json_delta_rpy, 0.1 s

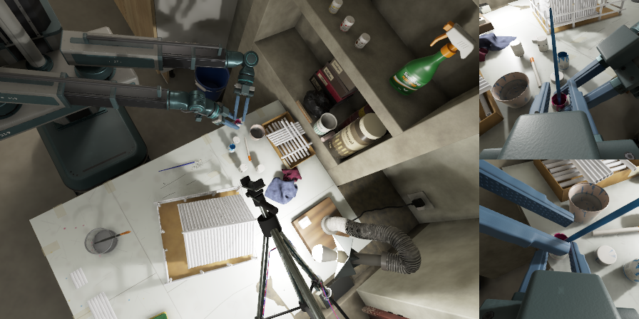R 493 576 21, 40 65 -64, 85 -52 -1, 29. L 492 580 66, 71 -54 -45, -61 -79 -1, 26. Camera 810 118 1075, -15 34 -93, 52 83 22

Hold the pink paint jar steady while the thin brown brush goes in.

{"right": {"grip": 0.29}, "left": {"position": {"x": -3.9, "y": 3.1, "z": 0.4}, "rotation": {"roll": -0.3, "pitch": 0.0, "yaw": 0.0}}}
